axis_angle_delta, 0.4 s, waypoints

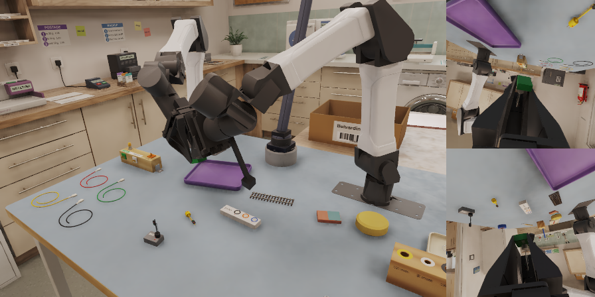R 318 -60 123, 15 78 -60, -98 19 1, 24. L 320 -32 140, -16 -89 -43, 98 -17 -1, 36. Camera 755 422 424, -69 -61 -40, -64 76 -6

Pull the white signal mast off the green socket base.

right rotation: -0.80 0.02 -0.60 0.1; gripper: 1.4
left position: 0.0 0.0 0.4; rotation: 0.13 0.52 -0.84 0.2
